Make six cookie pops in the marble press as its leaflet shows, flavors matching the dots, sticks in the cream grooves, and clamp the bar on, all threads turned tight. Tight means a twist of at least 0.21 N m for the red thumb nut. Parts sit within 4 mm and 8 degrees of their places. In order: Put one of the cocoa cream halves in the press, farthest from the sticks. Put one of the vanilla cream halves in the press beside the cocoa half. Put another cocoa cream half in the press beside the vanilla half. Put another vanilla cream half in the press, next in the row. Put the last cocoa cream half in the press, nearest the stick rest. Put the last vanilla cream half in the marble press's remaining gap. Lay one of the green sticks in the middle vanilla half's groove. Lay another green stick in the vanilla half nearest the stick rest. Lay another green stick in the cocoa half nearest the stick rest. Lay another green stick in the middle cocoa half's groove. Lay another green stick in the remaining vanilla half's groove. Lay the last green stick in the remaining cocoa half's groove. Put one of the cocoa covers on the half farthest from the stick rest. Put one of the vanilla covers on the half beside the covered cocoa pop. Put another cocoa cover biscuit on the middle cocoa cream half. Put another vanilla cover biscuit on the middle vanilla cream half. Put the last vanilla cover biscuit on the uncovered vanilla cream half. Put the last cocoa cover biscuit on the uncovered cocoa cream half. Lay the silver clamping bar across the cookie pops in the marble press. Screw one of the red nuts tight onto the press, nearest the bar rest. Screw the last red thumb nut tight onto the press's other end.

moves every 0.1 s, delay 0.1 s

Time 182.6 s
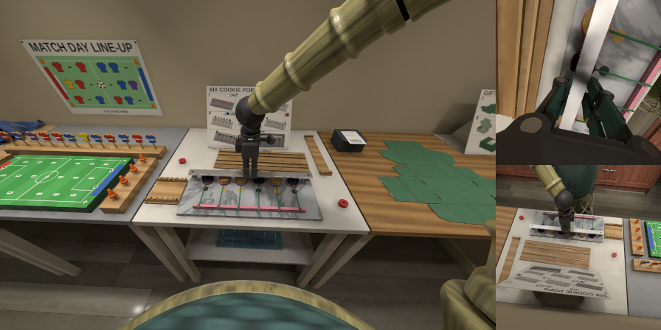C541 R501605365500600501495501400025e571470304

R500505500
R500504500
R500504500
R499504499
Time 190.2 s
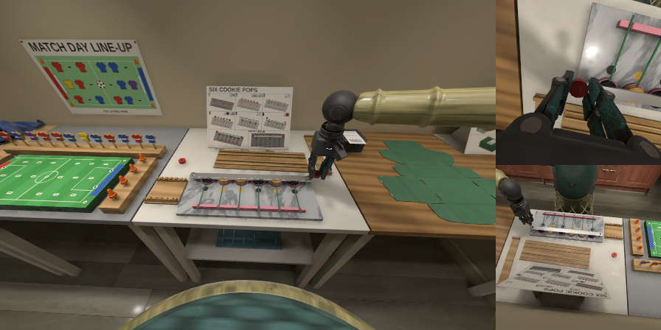C541 R559599360501600500400501505028e655520290

R492500507501488501500
hold
hold
R499500500
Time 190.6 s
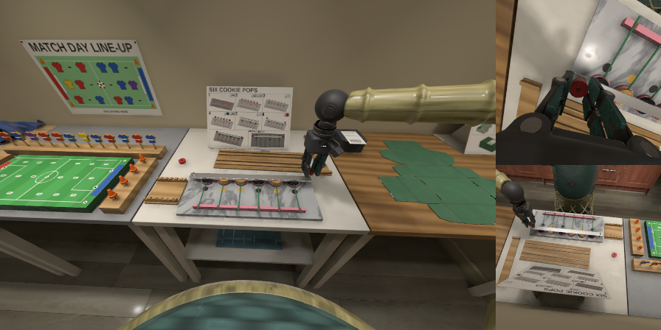C541 R557600362500600501400500495028e653520292

hold
R499502501
R500504501
R500505500
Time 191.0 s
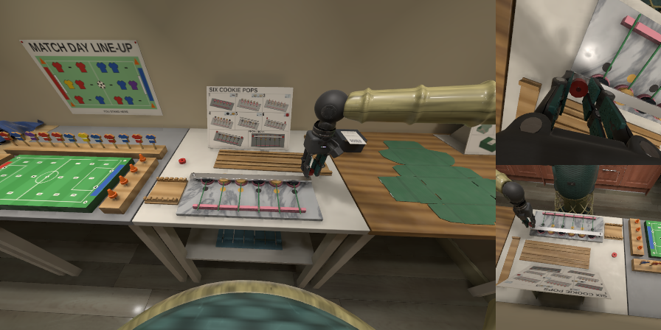C541 R557600362500600501400500495028e653520292

R499505500
R499505500
R500505500
R500504500
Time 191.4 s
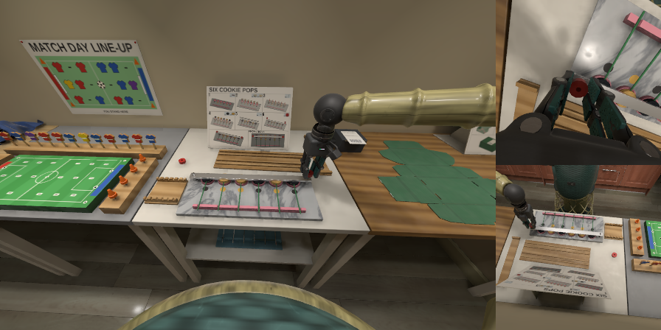C541 R557603362500600501400500495028e653521293

R500504500
R499504499
R499503499
R500503500
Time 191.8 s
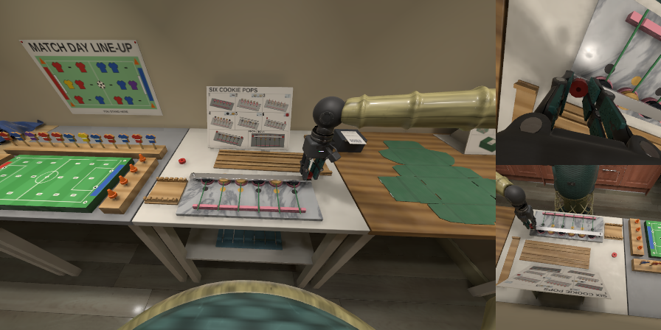C541 R557604362500600501400500495028e653521293

hold
R499502500
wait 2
R499502500500510500500e500501501
R499502500500523500500
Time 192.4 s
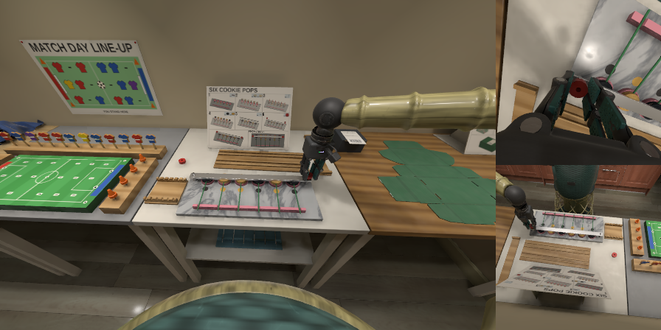C541 R557605362500600501400500497027e653522293

R499502500500536500500
R499502500500547500500e496490498
R499502500500552500500
R499501500500553501500e494487497
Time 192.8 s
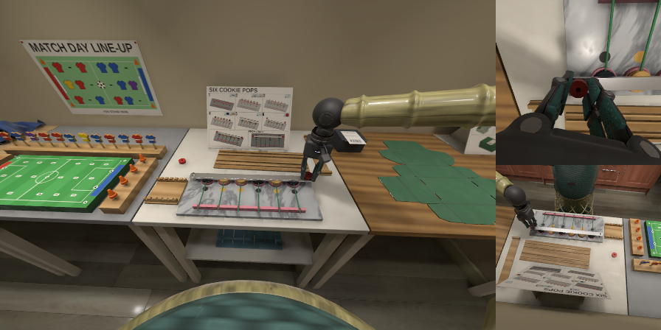C541 R557605362500600501415500553027e651517293

R499501500500553501500
R499501500500553500500e492485497
R499501500500553500500
R499501500500553500500e491484497
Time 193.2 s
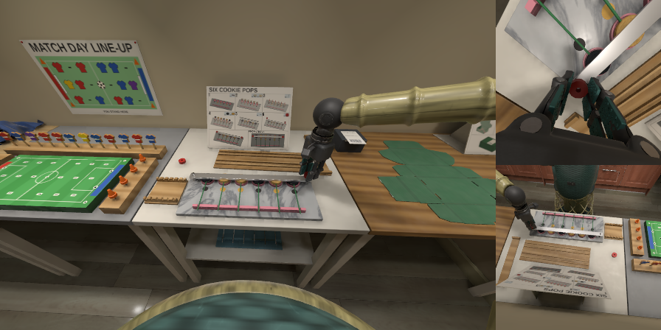C541 R557605362500600501480499598027e647510291

R500501500500553500500
R500500500500552500500e488481497
R500500500500552500500
R500500500500552500500e485479496
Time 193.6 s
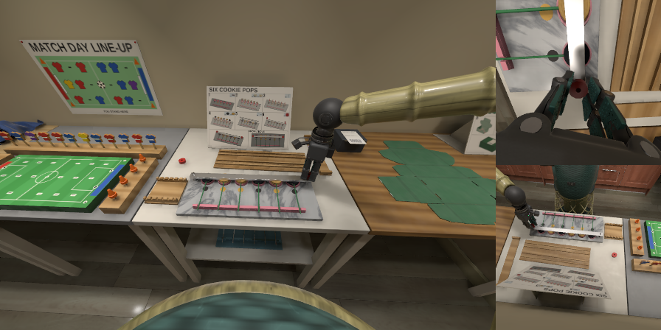C541 R557605362500600501557499582027e642502289

R500500500500553500500e484480496
R500500500500554500500e481477496
R500500500500555500500e478475496
R500500500500555500500
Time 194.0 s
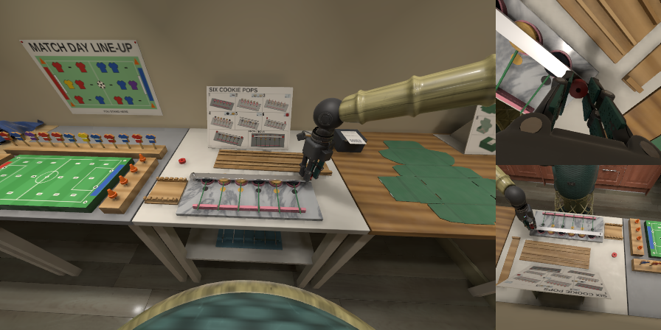C541 R557605362500600501597500525027e637495288

R500500500500554500500e473473495
R500500500500555499500e471473496
R500500500499555500500
R500500500500555500500e462471494
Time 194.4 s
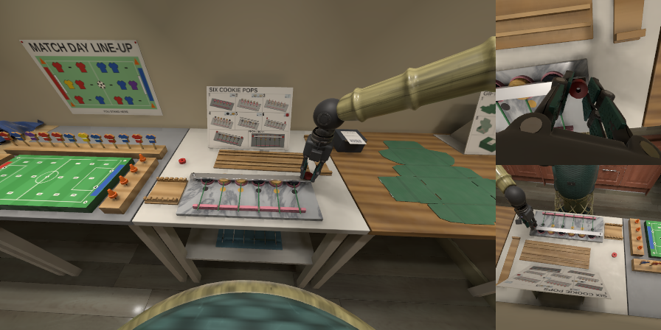C541 R557605362500600501583501444027e626483286

R500499500500555499500
R500499500500554499500e456472495
R501499500500550500500
R501499500500541500500
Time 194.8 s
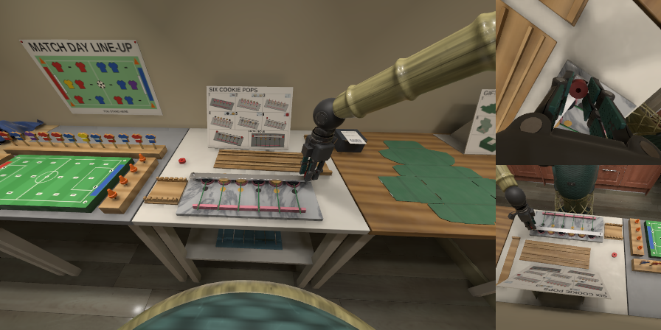C541 R557605362500600501514501401027e609471284

R501499500500527499500e473487498
R501499500500512499500
hold
R501499500500500499500
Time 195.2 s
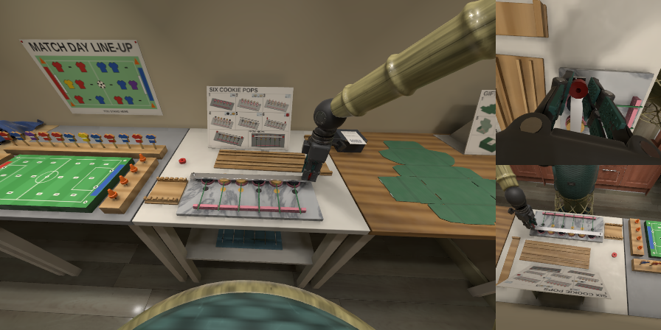C541 R557606362499600501471501404027e598465283

hold
R500500500500500500500
hold
hold
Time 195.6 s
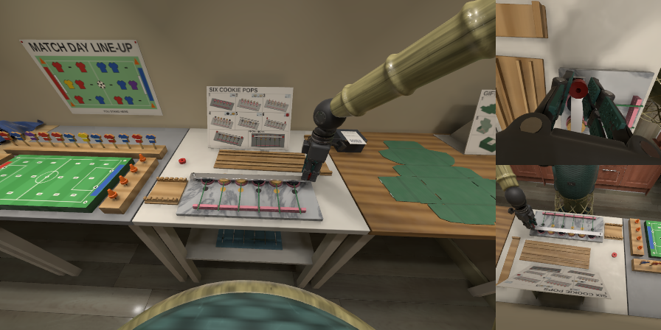C541 R557606362499600501470501405027e598465283

hold
R500500500500500500500
hold
hold
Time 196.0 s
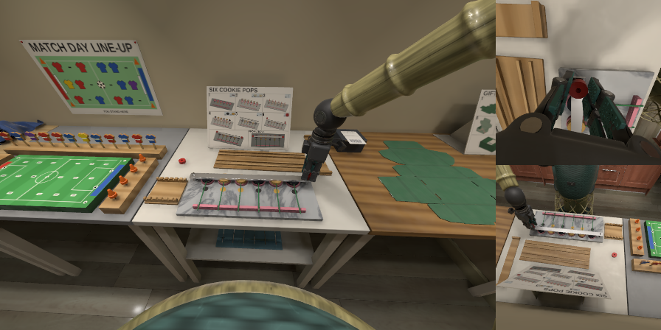C541 R557606362499600501470501405027e598465283

hold
R500499500500493499511
R500499500500483499500
R500499500500467499500e528513502
R500500500500453500500
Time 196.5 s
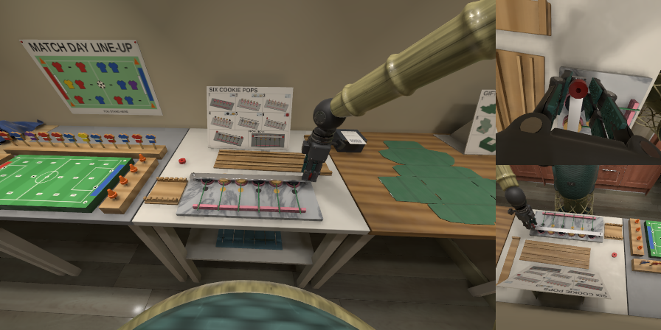C541 R557605362500600501482501402038e600466283

R500501500500446500500e546527505
R499500500500445500500
R499500500500445500500e539529506
R499500500500445500500e537530506
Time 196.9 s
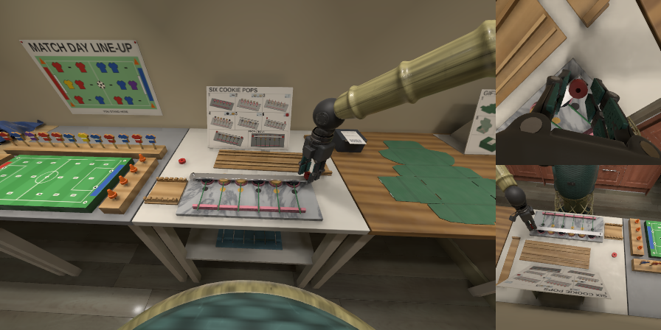C541 R557605362500600501565501424038e622480285

R500500500500445500500e533530506
R500500500500445500500e529529506
R499500500500445499500
R499500500500445499500e521526506
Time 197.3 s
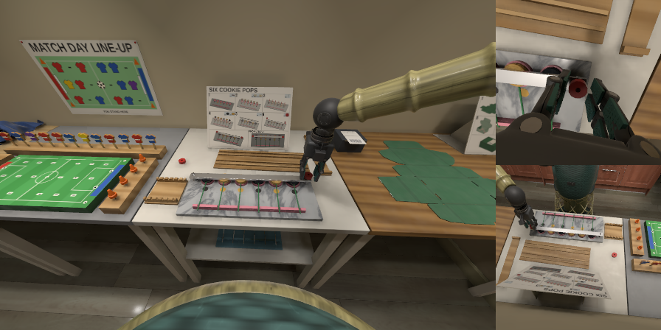C541 R557605362500600501600500498038e635492288

R499500500500446500500
R500500500500447500500e518524504
R499500499500448500500
R499500499500448500500e514521505
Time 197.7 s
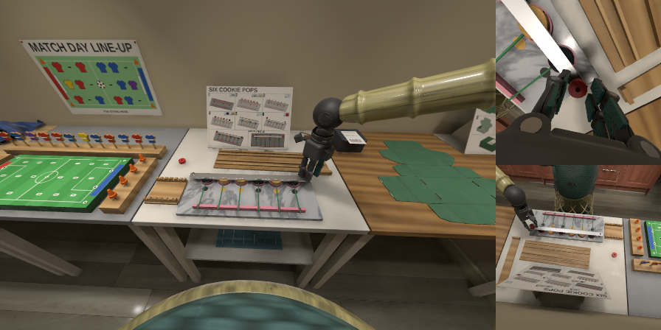C541 R557605362500600501576499565038e641501289

R499500500500448500500
R500500500500447500500e511519504
R500500500500447499500
R499500500500448499500e508517505
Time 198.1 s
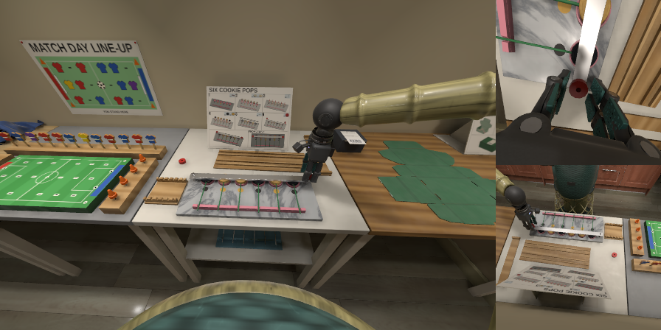C541 R557605362500600501495499600038e648511291

R499500500500448500500
R500500500500448500500
R499500500500448500500e507515503
R499500500500449500500
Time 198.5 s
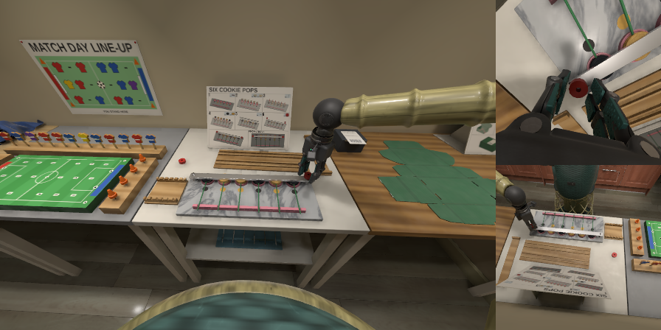C541 R557605362500600501432499573038e650516292

R500500500500450500500e506514503
R500500500500450499500
R499500500500452499500e504512503
R499500500500459500500
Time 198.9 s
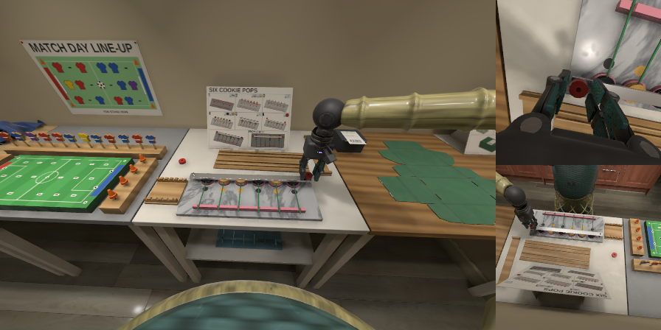C541 R557605362500600501400501495038e653523294

R500500500500469500500
R500499499500483500500
hold
R499500500
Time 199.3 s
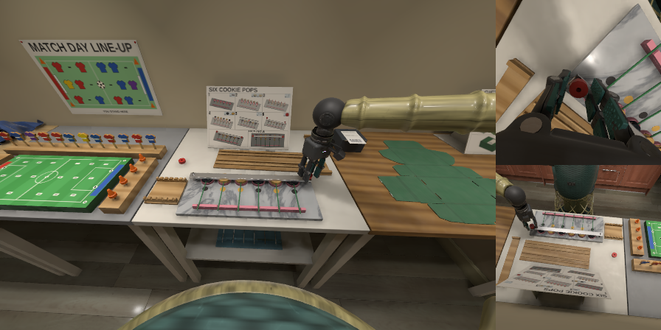C541 R557605362500600501409501458038e654525294

hold
R499500500500503500487
R500499500500512500500
R500499500500523500500e499497500
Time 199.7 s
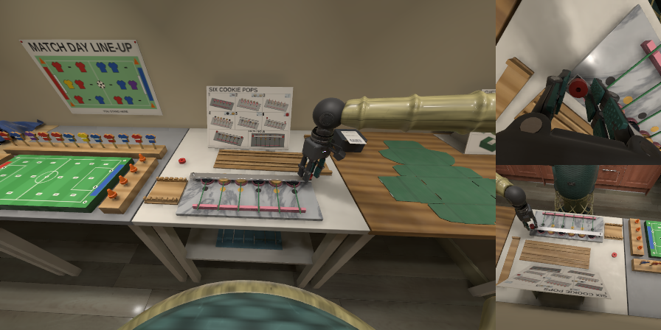C541 R557605362500600501409501459034e654525294

R500500500500536500500
R500500500500547500500
R499500500500551500500e495488498
R499500499500552500500
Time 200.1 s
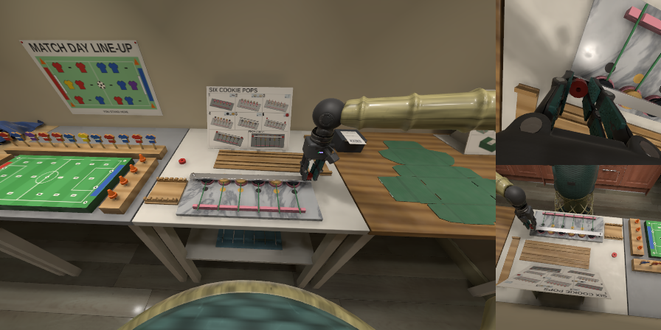C541 R557605362500600501402500520028e652520293

R499500499500552500500e494488498
R499500499500552500500
R499500500500552501500e494487497
R499500500500551500500
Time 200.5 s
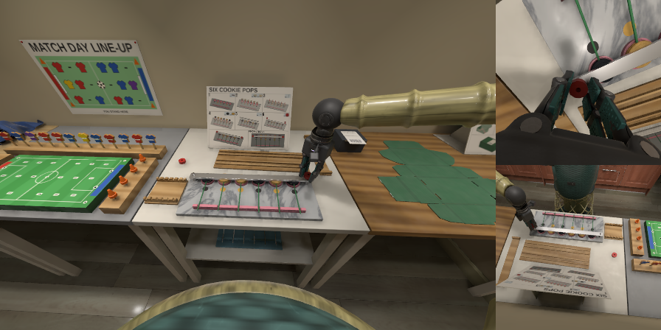C541 R557605362500600501446499584028e650514292

R499500500500551500500e492485497
R499500500500552500500
R499500500500552500500e491483496
R499500500500552500500
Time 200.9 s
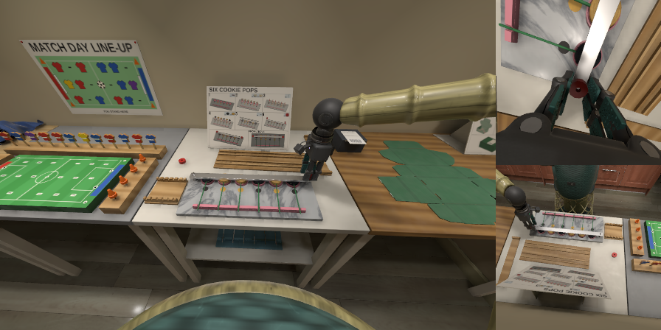C541 R557605362500600501512499599027e646509291

R499500500501552500500e489481495
R499500500501552500500
R499500500500552500500e485479496
R499500500500553500500
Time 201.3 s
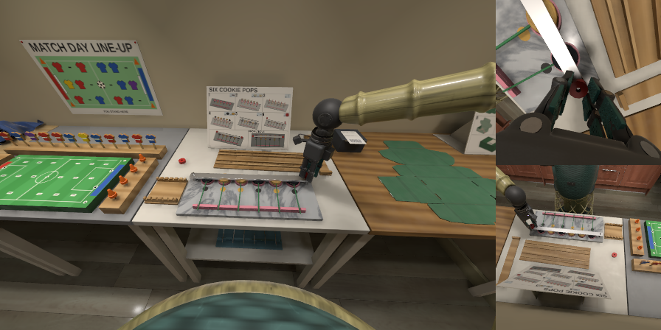C541 R557605362500600502585499552027e639498289

R500500500500554500500e481477495
R500500500500554500500
R500500500500554501500e476474495
R500500500500555500500e474473495
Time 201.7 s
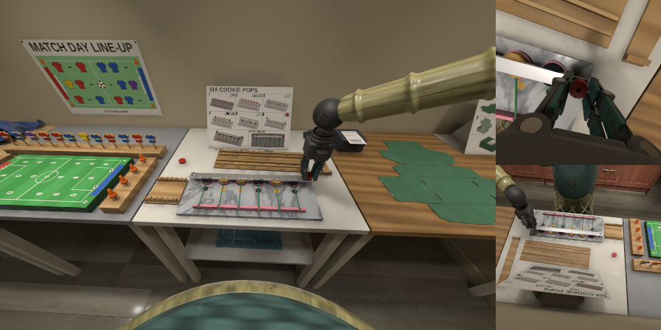C541 R557605362500600501599500483027e632490287

R500500500500555500500
R500499500500554500500e465472494
R500499500500554500500e463473495
R500499500500554500500e458472495
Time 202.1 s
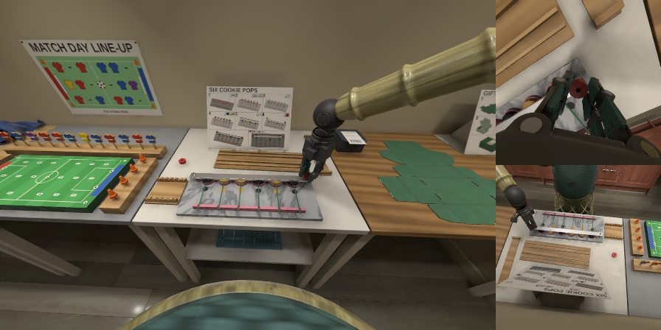C541 R557606362500600501553501415027e619478285

R500499500500550499500e458475495
R500499500500540499500
R500499500500527499500
R500499500500513499500
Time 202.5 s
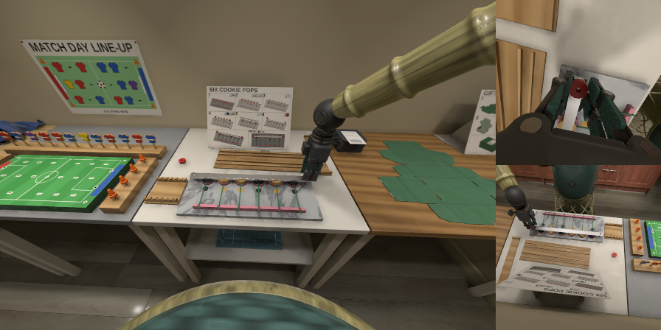C541 R557606362500600501482501402027e603468283

hold
hold
R501499500500493500511e510504500
R501499500500484500500
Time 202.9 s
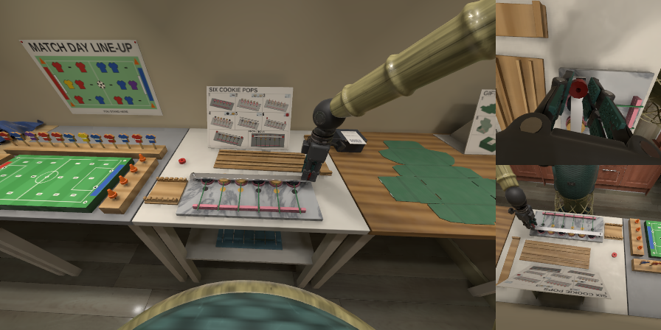C541 R557606362500600501471501404027e598466283

R501500500500468500500e529515503
R499501500500452499500e540523505
R499500500500446499500
R500500500500445500500e541528506
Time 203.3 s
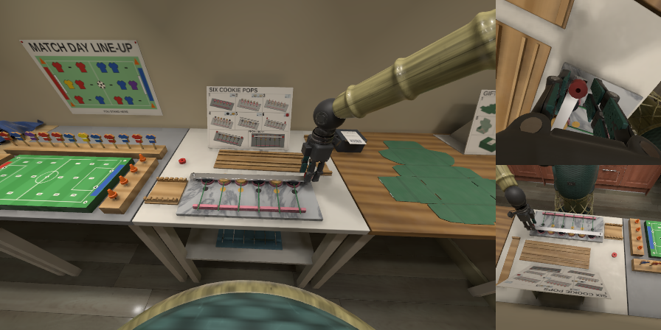C541 R557605362500600501528501404039e615475284

R499500500500446500500e540530506
R500501500500446500500
R499500500500446500500e530529506
R499499499500445499500
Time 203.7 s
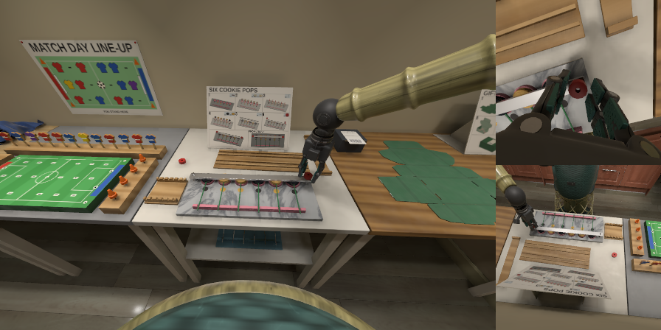C541 R557606362500600501585501447039e627485286

R500500500500445499500e524527506
R499501500500446500500
R499501500499447500500e519525505
R499500499500448499500
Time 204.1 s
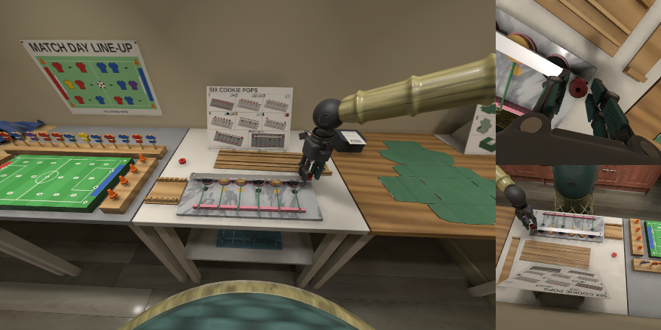C541 R557606362500600501593499538039e640499289

R499500500500448500500e515521504
R499499500500448500500
R500500500500448500500e513520504
R499500500500448500500
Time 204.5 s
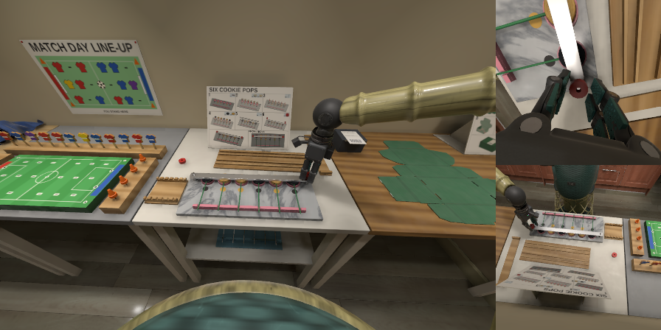C541 R557605362500600501546499589039e645506290

R500501500500448499500e510518504
R500500500500448499500
R499500500500448500500e508516503
R499500500500448500500
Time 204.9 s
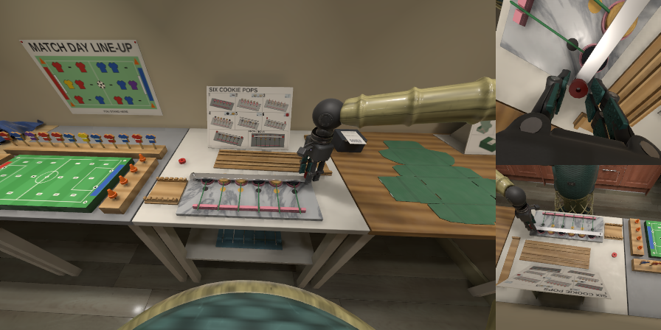C541 R557605362500600501469499595039e649513292

R499500500500448500500e507515503
R500500500500448500500
R500500500500448500500e505513503
R499499500500448499500
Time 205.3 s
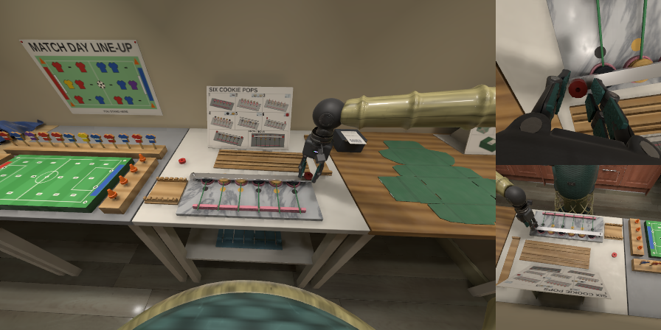C541 R557606362500600501406499534039e653521293

R499500500500452499500e505512503
R499500499500460500500
R501500499500472500500
R500500500500486500500
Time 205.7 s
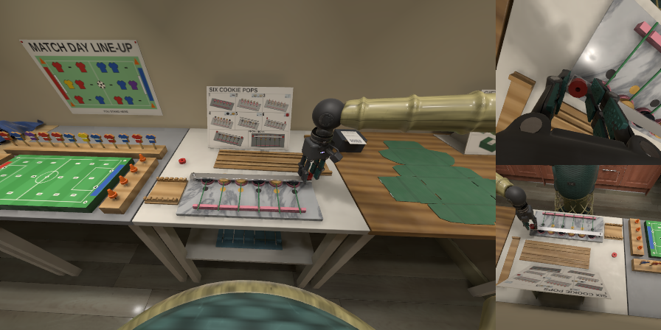C541 R557606362500600501404501473039e654525294

hold
hold
hold
R500499500500511500487
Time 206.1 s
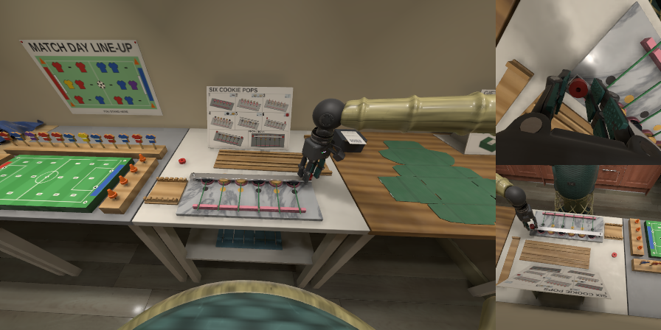C541 R557606362500600501408501461039e654525294

R499499500500523500500e498496500
R499500500500536500500
R500501499500546500500e496491498
R500501499500550500500
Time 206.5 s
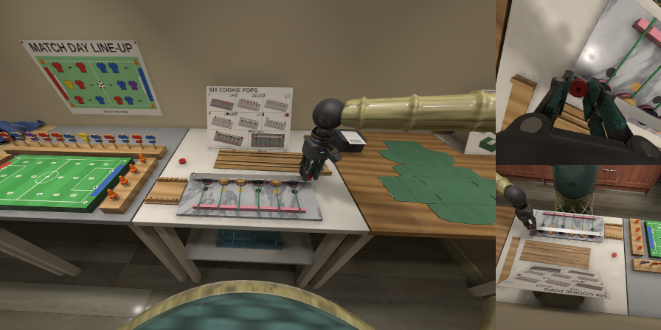C541 R557606362500600501400500494029e653523294

R499501499500551501496e495489498
R499501499500552500500
R499501499500551500500e494488498
R499501499500551501500
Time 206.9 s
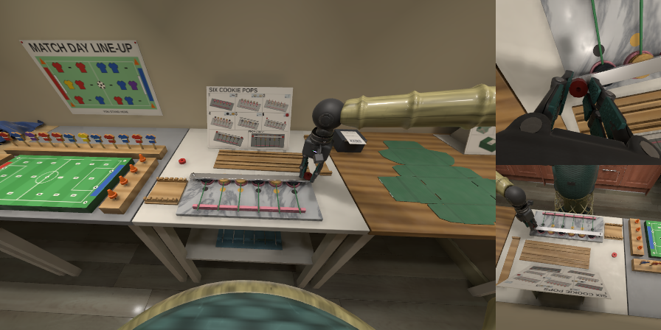C541 R557606362501600501432499573029e650517293

R499501499500551501500e493486497
R499501499500551500500
R499501500500551500500e491485498
R499501500500552500500
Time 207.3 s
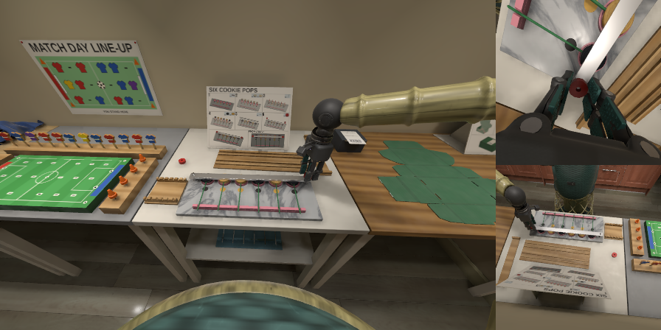C541 R557606362500600501493499600029e648511291

R499500500500552500500e490483497
R499500500500552500500
R499500500500553500500e487480496
R499500500500554500500
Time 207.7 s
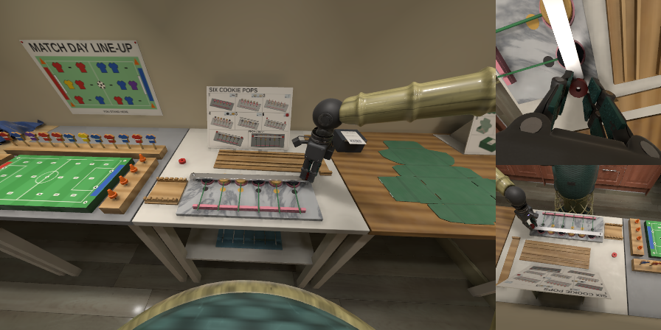C541 R557606362500600501574499568029e642502290

R499501500500554500500e483478496
R499500500500554500500
R499500500500554500500e478475495
R499500500500554500500e476475496
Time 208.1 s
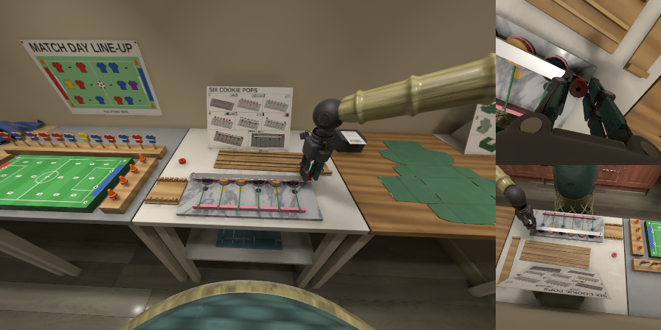C541 R557606362500600501600500501029e636494288

R499500501500554500500e473474496
R499500501500553500500e469472495
R500500500500554500500e466472495
R500500500500554499500e463472495
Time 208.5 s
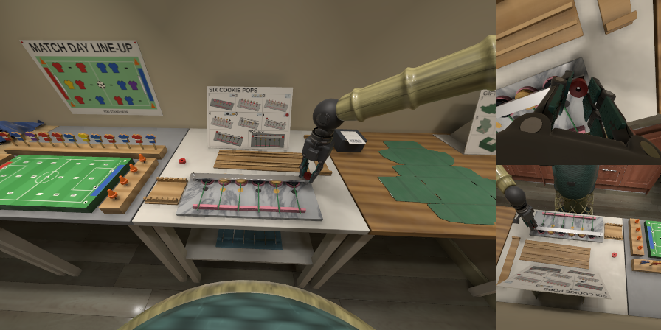C541 R557606362499600501569501427029e624482286

R500500500500554499500
R500500500500549499500e459475496
R500500500500539499500
R501500500500527500500
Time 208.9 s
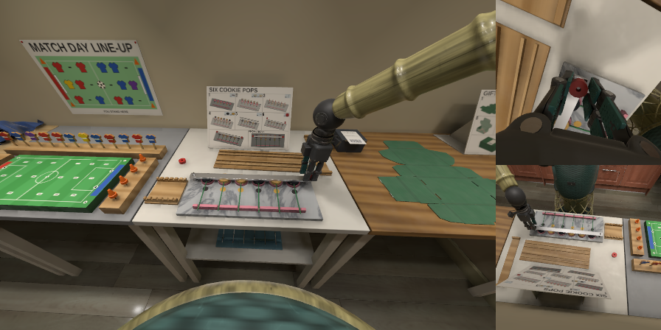C541 R557606362500600501496501400029e608471284

R501500500500513500500
hold
hold
R501500500500493499510
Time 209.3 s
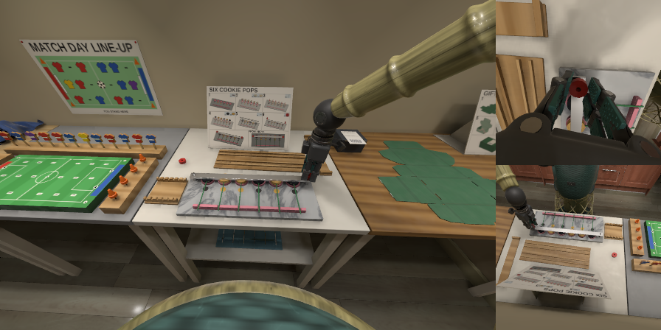C541 R557606362499600501471501404029e601467283

R501500500500484499500e515508502
R501500500500467499500
R500500500500452500500e540524505
R499500500500446500500e544529506
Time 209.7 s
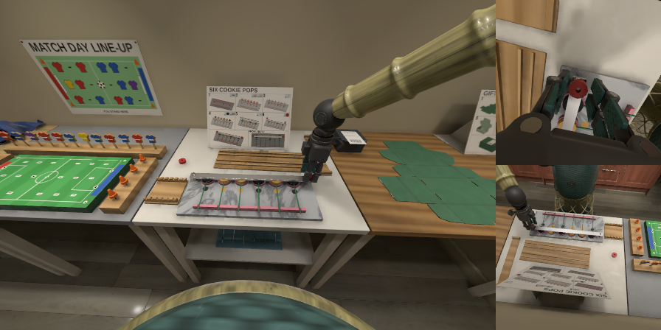C541 R557606362500600501497501400039e607470284

R500500500500446500500
R500500500500446499500e536529506
R499500500500445499500
R499501500499445500500e529529506
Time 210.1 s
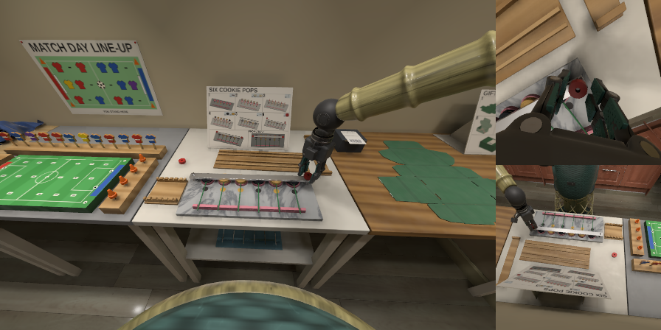C541 R557606362500600502579501439039e629486287

R499500500499446500500e527529506
R500500500500446500500
R500500500500445500500e521524505
R499500499500446500500
